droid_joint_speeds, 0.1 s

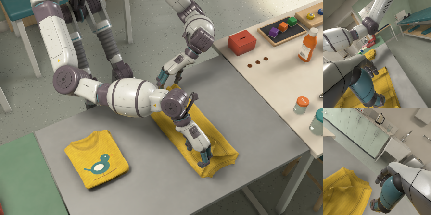R joints 91 13 -53 65 33 -72 33, 973 -12 110, -1 0 -100, 99 11 -1, 55, tips 21 20 153, 30 96 155, 6 96 154. L joints 48 34 -19 115 80 -84 -44, 586 112 78, 1 -20 -98, -9 97 -20, 68, tips 21 -13 153, 30 -102 155, 6 -102 155. Torso joints 419. Base. Camera 1600 -558 1432, -53 33 -78, 53 85 -1

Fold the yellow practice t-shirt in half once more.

[-0.03, 0.00, -0.01, -0.02, 0.00, 0.03, 0.00, 0.54, 0.000, 0.000, 0.000, 0.000, 0.000, 0.000, 0.000, 0.000, 0.000, 0.06, -0.08, 0.12, -0.10, -0.32, 0.02, 0.35, 0.44, 0.000, 0.000, 0.000, 0.000, 0.000, 0.000, 0.000, 0.000, 0.000, 0.015, 0.000, 0.000, 0.00]
